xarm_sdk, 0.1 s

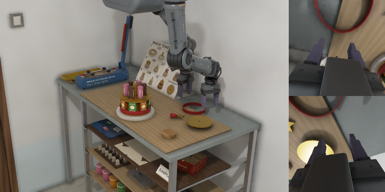R 391 -148 88, 0 0 -100, 96 -27 0, 60. L 387 55 85, 0 0 -100, -100 -10 0, 60. Base. Camera -1002 -1550 935, 53 76 -38, 82 -57 1
right.set_servo_cartesian([391.2, -148.3, 87.8, 179.8, 0.2, 74.5])
right.set_gripper_position(541)
left.set_servo_cartesian([387.2, 55.3, 84.5, 179.8, 0.0, -84.5])
left.set_gripper_position(543)
base.move(0.0, 0.0, 0.0)

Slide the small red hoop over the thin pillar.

right.set_servo_cartesian([398.7, -120.2, 80.7, 180.1, 0.2, 88.2])
left.set_servo_cartesian([386.7, 55.0, 78.0, 180.1, 0.0, -84.4])
base.move(-0.1, 0.1, 0.0)
